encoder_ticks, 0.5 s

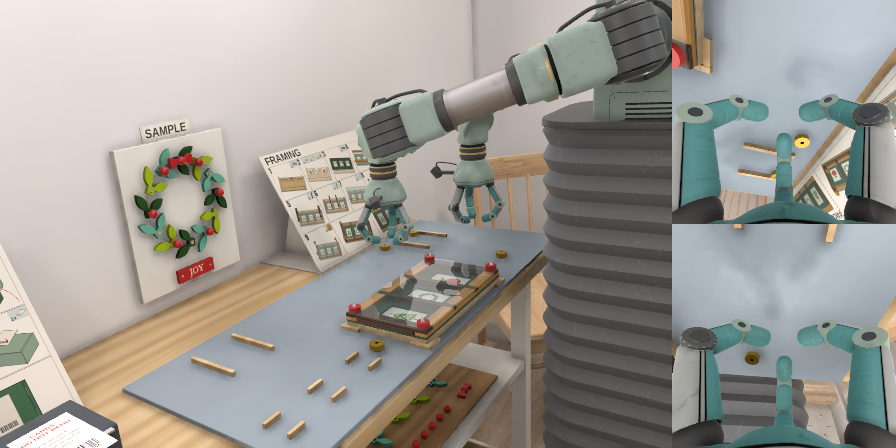R joints 78 23 -104 111 -134 92 -2, 408 -60 72, 0 0 -100, -40 -91 0, 32, tips 0 -24 132, 21 12 132, -20 12 132. L joints 72 22 -89 80 -135 98 77, 542 109 59, -1 0 -100, 67 75 0, 35, tips 0 25 132, 23 -13 132, -22 -13 133. Torso joints 433. Base. Camera -157 1192 492, 59 -76 -28, -80 -59 -9
2940,2305,868,3305,520,3094,2021,32,0,-24,132,21,12,132,-20,12,132,2866,2301,1031,2958,509,3158,2928,35,0,25,132,23,-13,132,-22,-13,133,433,0,0,2048

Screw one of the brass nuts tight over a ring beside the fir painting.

2940,2305,868,3306,519,3094,2022,32,0,-24,132,21,12,132,-21,12,132,2859,2125,1092,2674,483,3170,3147,35,0,25,132,23,-13,132,-22,-13,132,433,0,0,2048
